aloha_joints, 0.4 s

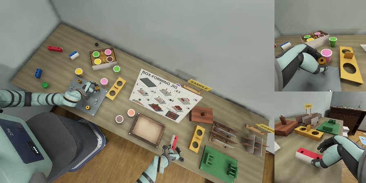R joints 21 50 -18 72 29 -45 112, 579 -503 53, 57 27 -78, 43 -90 0, 34, tips 13 16 104, 18 62 105, 3 63 105. L joints 9 14 -37 118 1 -99 138, 439 110 84, 51 -36 -78, -58 -81 0, 15, tips 13 -26 104, 17 -53 105, 4 -53 105. Torso joints 289. Base. Camera 376 -224 964, 28 16 -95, 75 -65 11
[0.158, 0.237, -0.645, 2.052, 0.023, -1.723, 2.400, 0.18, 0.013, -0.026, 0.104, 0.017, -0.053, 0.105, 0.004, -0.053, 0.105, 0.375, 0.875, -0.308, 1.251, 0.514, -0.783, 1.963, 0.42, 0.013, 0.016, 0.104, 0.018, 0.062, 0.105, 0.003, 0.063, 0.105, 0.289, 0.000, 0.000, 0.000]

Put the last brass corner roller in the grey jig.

[0.168, 0.217, -0.629, 2.045, 0.059, -1.764, 2.367, 0.01, 0.014, -0.042, 0.100, 0.017, -0.042, 0.101, 0.004, -0.048, 0.102, 0.389, 0.858, -0.314, 1.222, 0.499, -0.767, 1.958, 0.52, 0.013, 0.012, 0.104, 0.018, 0.066, 0.105, 0.003, 0.067, 0.105, 0.289, 0.000, 0.000, 0.000]
